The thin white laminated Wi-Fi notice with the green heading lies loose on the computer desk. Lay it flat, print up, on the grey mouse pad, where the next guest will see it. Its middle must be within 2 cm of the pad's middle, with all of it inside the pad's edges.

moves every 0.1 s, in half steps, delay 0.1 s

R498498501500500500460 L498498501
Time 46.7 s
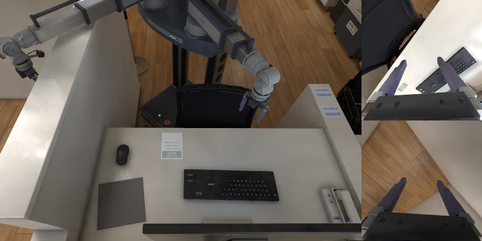C557 R336700420500600500572500430080e354637437 L583700384500600500572500430080e571637406

R505498501494502494460
R513498502487504487460
R520494502482508481500
R523490503477508477460
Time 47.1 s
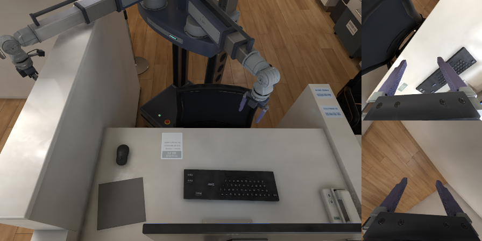C557 R338700420506600494570491429069e352637440 L583700384500600500572500430080e571637406

R523486503475508478460
R519484500479508480460
R512486500485506486460
R504492500494502494462
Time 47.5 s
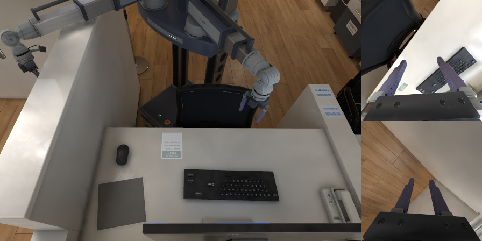C557 R342697420519595477563470428033e349637449 L583700384500600500572500430080e571637406

hold
R498498501500500500500
hold
L501498502
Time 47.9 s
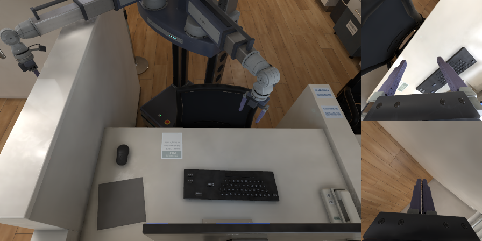C557 R342697420521595476562468428000e349637451 L583700384500600500572500430080e571637406

hold
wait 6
L498496501
R500488500e500488500 L498486501e500488500
R500470500e500472500 L500470500e500472500
